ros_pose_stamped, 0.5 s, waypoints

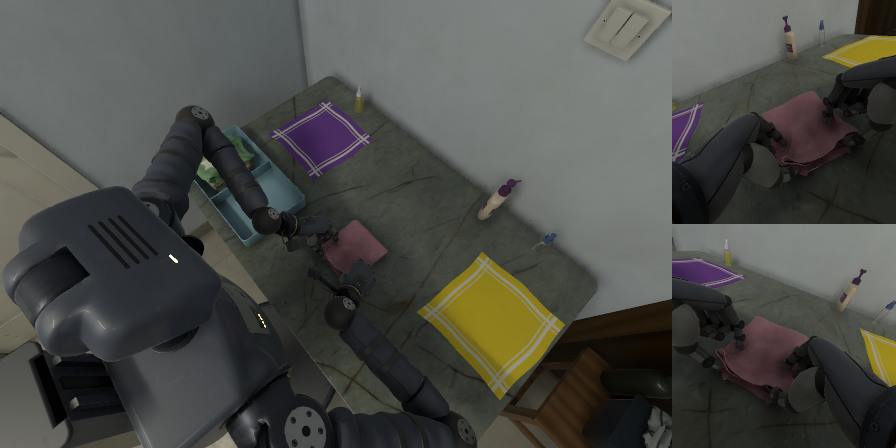R 378 -20 31, 7 38 -92, 99 5 9, 18, tips 15 24 124, 15 71 125, 7 43 74, -10 40 66, -21 39 59. L 380 81 32, 4 -38 -92, -99 11 -9, 19, tips 15 -24 125, 15 -71 125, 6 -44 74, -10 -40 66, -22 -39 59. Base. Camera 189 -203 876, 27 34 -90, 76 -65 -2
right_pose: {position: {x: 0.3779, y: -0.0201, z: 0.0305}, orientation: {x: -0.671, y: -0.715, z: -0.165, w: 0.108}}
right_gripper: {position: 0.0184}
right_thumb: {thumb_x: 0.0149, thumb_y: 0.0236, thumb_z: 0.1244}
right_index: {index_x: 0.0150, index_y: 0.0705, index_z: 0.1253}
right_middle: {middle_x: 0.0066, middle_y: 0.0435, middle_z: 0.0739}
right_ring: {ring_x: -0.0099, ring_y: 0.0401, ring_z: 0.0661}
right_little: {little_x: -0.0210, little_y: 0.0395, little_z: 0.0594}
left_pose: {position: {x: 0.3804, y: 0.0814, z: 0.0323}, orientation: {x: 0.649, y: -0.735, z: 0.159, w: 0.113}}
left_gripper: {position: 0.0185}
left_thumb: {thumb_x: 0.0150, thumb_y: -0.0237, thumb_z: 0.1246}
left_index: {index_x: 0.0153, index_y: -0.0707, index_z: 0.1255}
left_middle: {middle_x: 0.0058, middle_y: -0.0438, middle_z: 0.0743}
left_ring: {ring_x: -0.0102, ring_y: -0.0404, ring_z: 0.0656}
left_little: {little_x: -0.0217, little_y: -0.0388, little_z: 0.0592}
base: {forward: 0.0000, left: 0.0000, turn_left: 0.000}

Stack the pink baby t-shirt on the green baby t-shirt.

right_pose: {position: {x: 0.3727, y: -0.0226, z: 0.0645}, orientation: {x: -0.678, y: -0.710, z: -0.131, w: 0.135}}
right_gripper: {position: 0.0182}
right_thumb: {thumb_x: 0.0148, thumb_y: 0.0233, thumb_z: 0.1246}
right_index: {index_x: 0.0150, index_y: 0.0702, index_z: 0.1253}
right_middle: {middle_x: 0.0065, middle_y: 0.0436, middle_z: 0.0741}
right_ring: {ring_x: -0.0099, ring_y: 0.0399, ring_z: 0.0660}
right_little: {little_x: -0.0207, little_y: 0.0395, little_z: 0.0594}
left_pose: {position: {x: 0.3769, y: 0.0839, z: 0.0645}, orientation: {x: 0.654, y: -0.733, z: 0.127, w: 0.141}}
left_gripper: {position: 0.0188}
left_thumb: {thumb_x: 0.0150, thumb_y: -0.0235, thumb_z: 0.1245}
left_index: {index_x: 0.0151, index_y: -0.0701, index_z: 0.1254}
left_middle: {middle_x: 0.0057, middle_y: -0.0440, middle_z: 0.0747}
left_ring: {ring_x: -0.0103, ring_y: -0.0403, ring_z: 0.0660}
left_little: {little_x: -0.0211, little_y: -0.0391, little_z: 0.0589}
base: {forward: 0.0002, left: 0.0000, turn_left: 0.000}
